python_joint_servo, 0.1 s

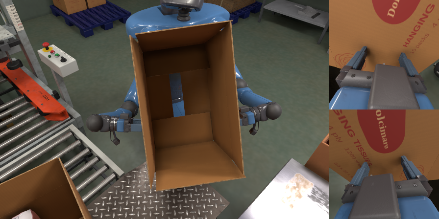R joints 41 58 70 101 -110 -85, 605 -396 366, 31 95 -7, 79 -22 57, 94. L joints -6 72 44 84 -97 -95, 697 -69 369, -17 -97 -15, -84 22 -50, 94. Torso joints 181. Camera 1306 -542 1155, -68 22 -70, 32 95 -1
right.servo_j([0.711, 1.018, 1.221, 1.760, -1.921, -1.488])
right.gripper.move(0.094)
left.servo_j([-0.102, 1.257, 0.761, 1.471, -1.701, -1.661])
left.gripper.move(0.094)
torso.move(0.181)

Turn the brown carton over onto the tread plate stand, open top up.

right.servo_j([0.683, 0.998, 1.277, 1.690, -1.872, -1.611])
left.servo_j([-0.123, 1.266, 0.743, 1.421, -1.663, -1.816])
